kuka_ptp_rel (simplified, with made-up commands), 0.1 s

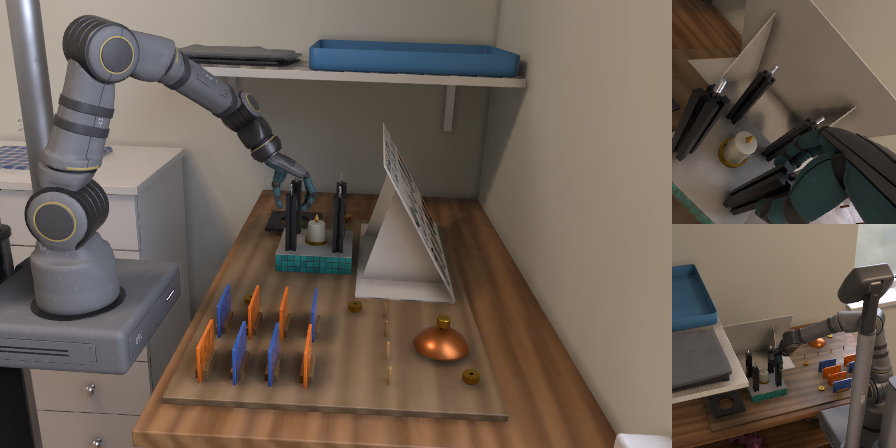R joints -5 10 49 114 -51 45 82, 383 291 952, -2 2 -100, 100 4 -2, 36, tips 13 15 104, 20 63 105, 5 63 105. Torso joints 495. Base. Camera 544 -898 1344, -5 94 -34, 100 7 3

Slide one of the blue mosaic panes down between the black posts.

PTP_REL {A1 0.98, A2 -1.68, A3 0.37, A4 -1.41, A5 3.29, A6 1.13, A7 -3.48}
GRIP(36.1)
